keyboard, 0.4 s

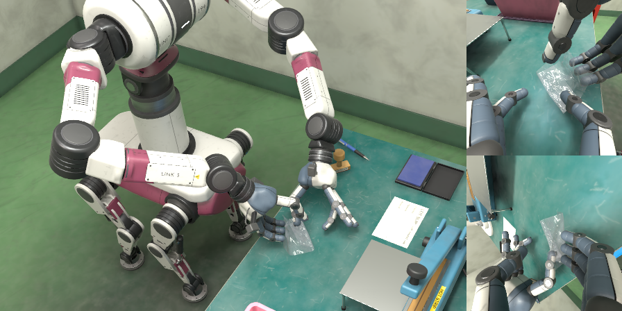R -6 1204 1004, 64 77 -5, -77 64 6, 55, tips 0 -37 145, 23 35 147, 0 35 147, -23 35 146. L 47 1238 1032, -22 59 -78, -94 9 34, 53, tips 0 36 145, 23 -98 133, 0 -35 147, -23 -102 130. Camera 1268, -8 69 72, 99 12 0

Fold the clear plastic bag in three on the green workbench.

R> d2 r2 w1 q1 x1
